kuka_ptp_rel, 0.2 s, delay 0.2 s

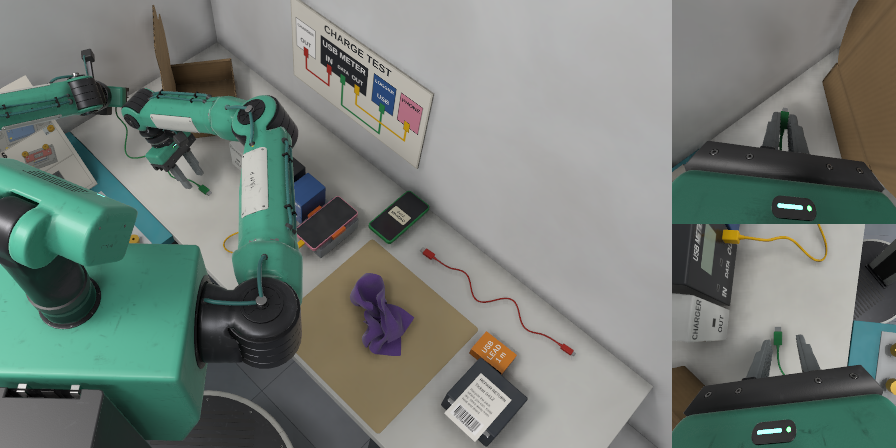R joints 88 -2 -116 62 101 -92 0, 608 -10 61, -20 -39 -90, -88 47 -1, 36. L joints 87 30 -111 74 48 -40 -111, 831 205 97, 69 -4 -72, -6 -100 0, 12. Torso joints 685. Base. Camera -310 -341 1301, 54 -1 -84, 2 -100 2

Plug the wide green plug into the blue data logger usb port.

R: PTP_REL {A1 -1.75, A2 0.28, A3 -0.87, A4 -0.98, A5 -2.30, A6 1.68, A7 -2.70}
R: GRIP(31.8)
L: PTP_REL {A1 -0.01, A2 -0.03, A3 -0.01, A4 -0.05, A5 0.03, A6 0.02, A7 -0.03}
L: GRIP(0.0)
